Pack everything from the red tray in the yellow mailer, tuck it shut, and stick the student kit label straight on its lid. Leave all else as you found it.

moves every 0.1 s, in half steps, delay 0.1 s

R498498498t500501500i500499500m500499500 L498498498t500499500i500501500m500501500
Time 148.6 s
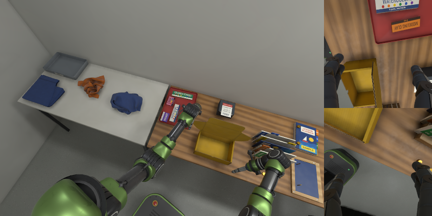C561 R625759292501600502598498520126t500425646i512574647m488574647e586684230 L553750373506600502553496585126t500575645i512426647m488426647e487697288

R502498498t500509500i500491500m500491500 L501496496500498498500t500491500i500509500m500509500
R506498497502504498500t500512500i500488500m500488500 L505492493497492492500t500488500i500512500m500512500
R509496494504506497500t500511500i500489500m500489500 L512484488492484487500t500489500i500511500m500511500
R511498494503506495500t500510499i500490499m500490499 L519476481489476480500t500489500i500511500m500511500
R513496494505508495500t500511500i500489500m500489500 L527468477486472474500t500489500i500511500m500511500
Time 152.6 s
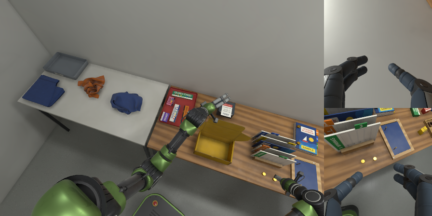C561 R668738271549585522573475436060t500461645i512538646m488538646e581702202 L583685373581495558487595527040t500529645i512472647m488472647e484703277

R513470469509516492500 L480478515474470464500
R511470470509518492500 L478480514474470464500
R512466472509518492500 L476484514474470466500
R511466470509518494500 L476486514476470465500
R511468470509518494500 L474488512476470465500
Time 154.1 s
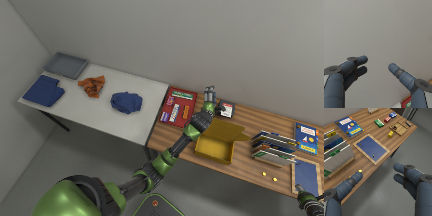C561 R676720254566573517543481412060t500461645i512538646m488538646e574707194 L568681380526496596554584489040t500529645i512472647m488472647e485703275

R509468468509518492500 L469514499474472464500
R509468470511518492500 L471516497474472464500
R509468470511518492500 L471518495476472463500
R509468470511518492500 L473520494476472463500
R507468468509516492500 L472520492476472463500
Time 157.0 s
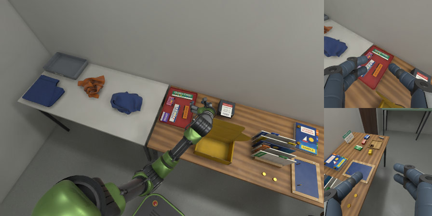C561 R683700233582558504505500400060t500461645i512538646m488538646e568710187 L552700372482558580598500522040t500529645i512472647m488472647e485704272

hold
B501502502
B504507507
L496498501 B507514514
B511522521
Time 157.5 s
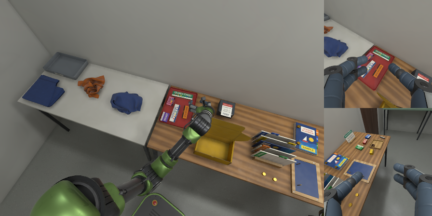C561 R683700236581558505506500400060t500461645i512538646m488538646e567710189 L549699374481557580597500523040t500529645i512472647m488472647e484704274

B515529527
B519536534
B521542540
B523548546
B525552550
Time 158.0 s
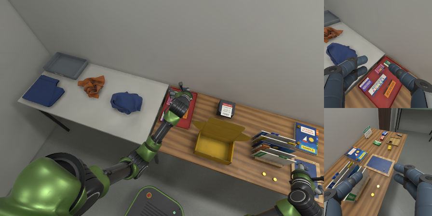C561 R664700284580558516520500402060t500461645i512538646m488538646e556710222 L513700402471558576593500536040t500529645i512472647m488472647e462704294

B527556554
B528560557
B530564560
B531566563
B531567564
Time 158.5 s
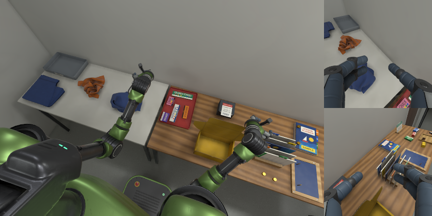C561 R624700350575558532540500408060t500461645i512538646m488538646e531710267 L451700434455558568584500555040t500529645i512472647m488472647e424704317

B531567564
B531566563
B530565562
B529562560
B528559557
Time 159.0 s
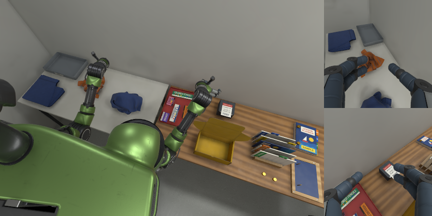C561 R571700405567558547558500418060t500461645i512538646m488538646e502710301 L385700452442558558571500571040t500529645i512472647m488472647e387704330

B527555553
B525551548
B522546544
B519540538
B517533532
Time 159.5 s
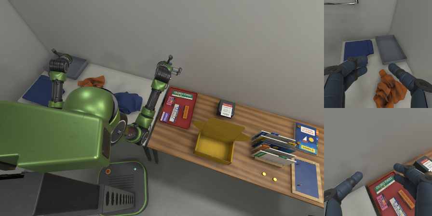C561 R513700446557558559573499431060t500461645i512538646m488538646e461710333 L321700456432558545556500583040t500529645i512472647m488472647e343704337

B514526526
B510519519
B506512512
hold
hold
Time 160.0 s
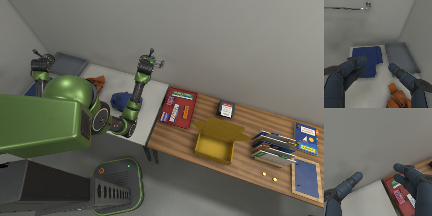C561 R493699457553558562577499436060t500461645i512538646m488538646e449710340 L301700454430558541550500586040t500529645i512472647m488472647e330704337

hold
R504502497 L504500497 B500500500
R498510500e501510504 L498512500e499510504
R494522501e501524504 L494526499e499524504
R494538499e500542502 L494540499e498540502
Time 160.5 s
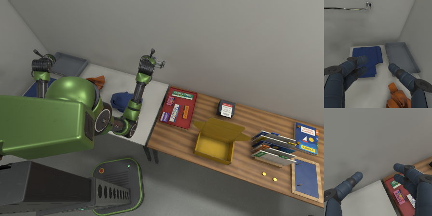C561 R494701456552558562577500436060t500461645i512538646m488538646e449710340 L303700454429558541550500586040t500529645i512472647m488472647e330705337

R497550496e500550500 L497552496e500550500
R499564496e497556496 L499564496e500556498
R501564496e498556498 L501562496e500556498
R499560496e500556500 L500560498e500556500
R500554498e500556502 L498554498e500554502
